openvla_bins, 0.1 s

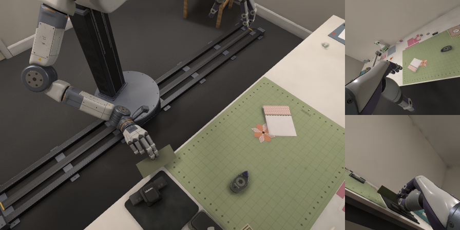R -67 143 860, 53 84 -4, 25 -21 -95, 0, tips 15 41 124, 24 52 126, 6 52 125, -10 42 56, -22 42 51. L 178 -300 760, 0 55 83, -89 -37 25, 96, tips 15 12 123, 21 -106 124, 4 -106 125, -13 -107 122, -28 -104 102. Base. Camera 846, 0 -55 -83

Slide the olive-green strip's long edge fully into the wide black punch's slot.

117 135 122 131 128 131 0 128 128 128 128 128 128 128 128 128 128 128 128 128 128 128 128 128 128 128 128 128 255 128 128 128 128 128 128 128 128 128 128 128 128 128 128 128 128 128 128
